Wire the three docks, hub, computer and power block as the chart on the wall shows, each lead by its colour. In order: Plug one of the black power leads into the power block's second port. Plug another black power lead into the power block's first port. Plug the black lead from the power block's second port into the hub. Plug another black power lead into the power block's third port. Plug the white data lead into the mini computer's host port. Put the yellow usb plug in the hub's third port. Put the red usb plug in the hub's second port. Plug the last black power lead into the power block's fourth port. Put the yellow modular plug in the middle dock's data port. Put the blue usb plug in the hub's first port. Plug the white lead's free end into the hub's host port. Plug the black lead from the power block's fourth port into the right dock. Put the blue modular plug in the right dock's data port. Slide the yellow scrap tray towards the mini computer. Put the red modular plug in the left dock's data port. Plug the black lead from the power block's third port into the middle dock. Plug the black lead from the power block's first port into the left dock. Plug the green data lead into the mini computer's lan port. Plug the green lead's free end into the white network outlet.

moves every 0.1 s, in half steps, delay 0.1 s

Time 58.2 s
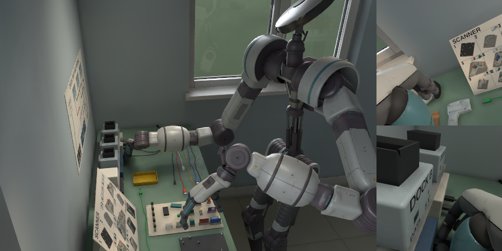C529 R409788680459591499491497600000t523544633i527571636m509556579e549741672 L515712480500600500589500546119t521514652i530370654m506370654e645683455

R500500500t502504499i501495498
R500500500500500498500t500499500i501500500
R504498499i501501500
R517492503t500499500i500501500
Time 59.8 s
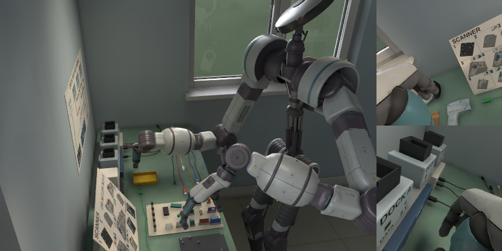C529 R429775641481598495485502599010t524537633i526580635m509555592e550742661 L515712480500600500589500546119t521514652i530370654m506370654e645683455

R475544450498496490500
R472546479499498492500
R476534492
R486518499
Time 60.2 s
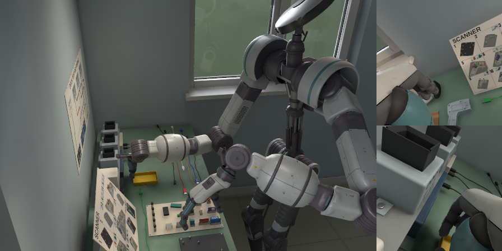C529 R425783631488599495483503599010t524537633i526580635m509555592e544739651 L515712480500600500589500546119t521514652i530370654m506370654e645683455

hold
hold
hold
R498506500
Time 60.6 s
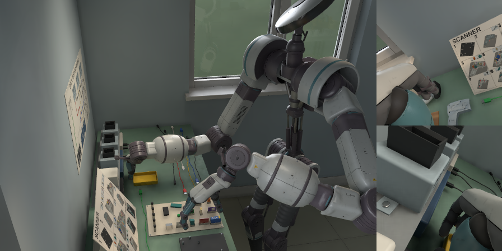C529 R424784631488599495483503598010t524537633i526580635m509555592e542739650 L515712480500600501589500546119t521514652i530370654m506370654e645683455

R498514500
R496524501
R496530501
R504530501
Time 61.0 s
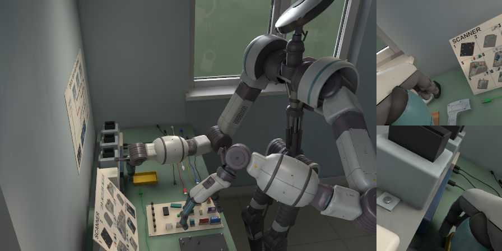C529 R423788631488599495483503598010t524537633i526580635m509555592e542739650 L515712480500600500589500546119t521514652i530370654m506370654e645683455

R515524503498500500500
R527514505
R534504506e528512519
R531500504
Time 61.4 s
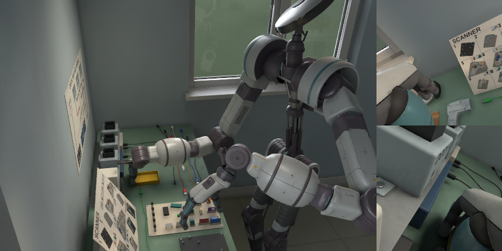C529 R427792631488599494483504598010t524537633i526580635m509555592e545740651 L515712480500600501589500546119t521513652i530370654m506370654e645683455

R525500505
R521502504
R515500503
R504492501
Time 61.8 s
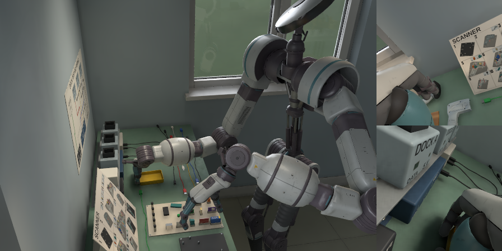C529 R432792632488599494483504598010t524537633i526580635m509555592e550742653 L515712480500600501589500546119t521514652i530370654m506370654e645683455

R494482499
R491468498
R493462497
R496472499
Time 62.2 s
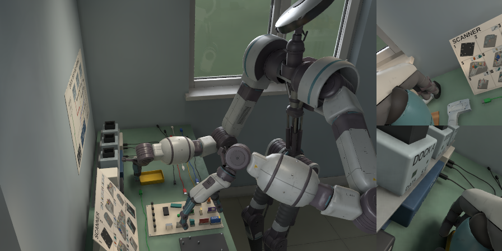C529 R432787632488599494483504598010t524537633i526580635m509555592e550742653 L515712480500600500589500546119t521514652i530370654m506370654e645683455

R498488500
hold
R500500500
R502498502
R515480503500504500500
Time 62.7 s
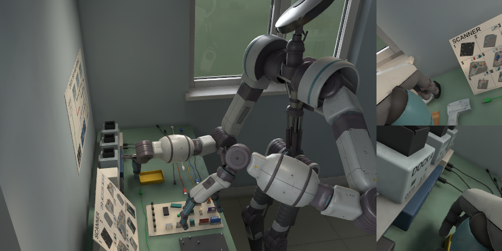C529 R431785632488599494483504598010t524537633i526580635m509555592e549742653 L515712480500600501589500546119t521514652i530370654m506370654e645683455

R526460509500508502500
R537450534501518504500
R541452568501528506500e527510524
R535470601499534506500e525510534
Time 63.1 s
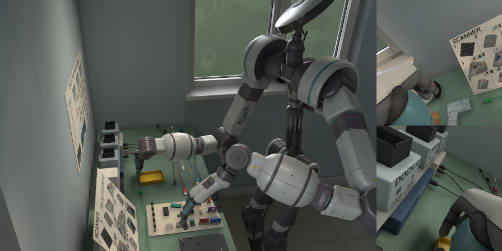C529 R436778635486599495489504599010t524537633i526580635m509555592e552743654 L515712480500600501589500546119t521514652i530370654m506370654e645683455

R524490620499538506500e521508537
R516504629501538506500
R514504630503536506500
R514504630503536506500
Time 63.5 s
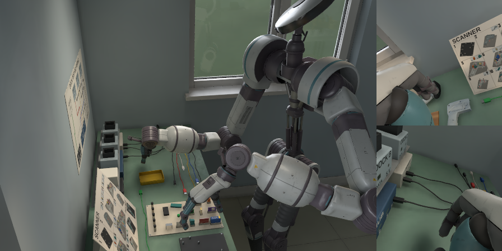C529 R441775658480598498514505599010t524537633i526580635m509555592e557745661 L515712480500600501589500546119t521514652i530370654m506370654e645683455

R516504629503536508500e506498533
R514504630505538507500e501496536
R514504630505538507500e496496535
R513506628505536505500e493496530
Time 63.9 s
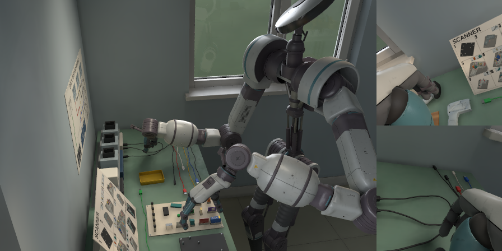C529 R444775684475597505538504592010t524537633i526580635m509555592e559744668 L515712480500600501589500546119t521514652i530370654m506370654e645683455

R513506628505536505500e489494530
R511502628507536507500e483492517
R513504628507536505500e477492498
R513504628507536505500e468490490
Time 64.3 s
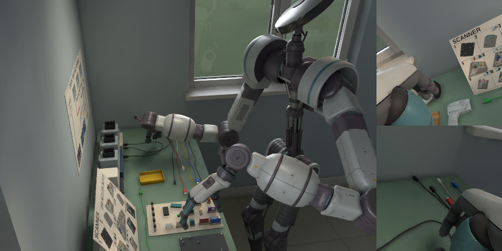C529 R447776711474595515560504580010t524537633i526580635m509555592e557743673 L515712480500600500589500546119t521513652i530370654m506370654e645683455

R513506628507536505500e459486489
R513506626509536504500
R513506626509536504500
R513508628509536504500
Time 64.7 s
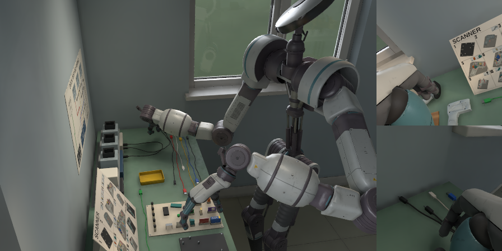C529 R449777738476594524578504562010t524537633i526580635m509555592e549741672 L515712480500600501589500546119t521514652i530370654m506370654e645683455

R511514624509536502500
R509526604507530503500
R509538580507524503500
R507542552504516501500
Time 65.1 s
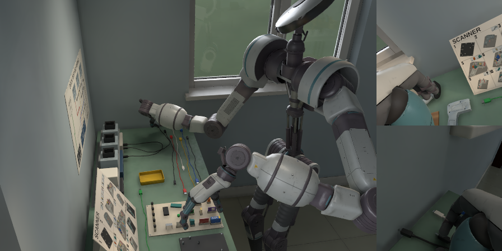C529 R452781763480592534591504542010t524537633i526580635m509555592e539735682 L515712480500600500589500546119t521514652i530370654m506370654e645683455

R504536532
R501522514502504500500
hold
hold
